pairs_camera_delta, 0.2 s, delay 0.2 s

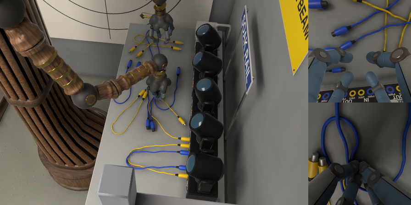R 23 -36 1689, -1 57 82, 48 72 -50, 5, tips 0 -11 182, 8 1 183, 1 13 182, -7 1 182. L 47 -377 1759, 7 59 80, -48 -69 55, 43, tips 0 32 179, 31 0 178, 0 -31 178, -31 0 179. Base. Camera 1391, 2 -57 -82

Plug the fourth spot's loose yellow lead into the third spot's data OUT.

R: position x=+4 y=-13 z=-13 rotation rx=+0.2 ry=-0.5 rz=+0.2 grip=+9 thumb thumb_x=+0 thumb_y=-11 thumb_z=-1 index index_x=+13 index_y=-2 index_z=-5 middle middle_x=-1 middle_y=+6 middle_z=-4 ring ring_x=-15 ring_y=-2 ring_z=-3 | L: position x=+0 y=+0 z=+0 rotation rx=+0.1 ry=+0.0 rz=+0.0 grip=-1 thumb thumb_x=+0 thumb_y=+0 thumb_z=+0 index index_x=+0 index_y=+0 index_z=+0 middle middle_x=+0 middle_y=+0 middle_z=+0 ring ring_x=-1 ring_y=+0 ring_z=+0 | base forward=+0 left=+0 turn_left=+0.0
